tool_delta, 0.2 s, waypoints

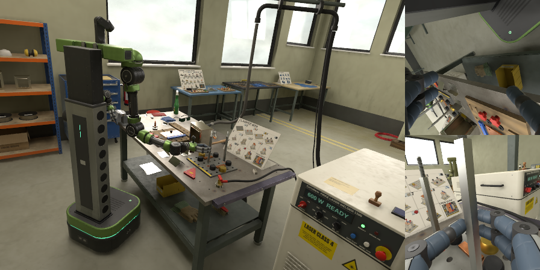R 116 714 1584, 99 -1 -10, -10 1 -99, 10, tips 0 -15 144, 12 12 146, -12 12 147. L -660 714 1970, 47 69 -55, -4 64 76, 89, tips 0 54 145, 12 -53 147, -12 -53 147. Base. Camera 1617, 4 36 93, 100 -10 0

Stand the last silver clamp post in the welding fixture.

R494498500500500500490t500527485i500474486m500474487 L500500500500500500499t500500500i500500500m500500500 B500500500
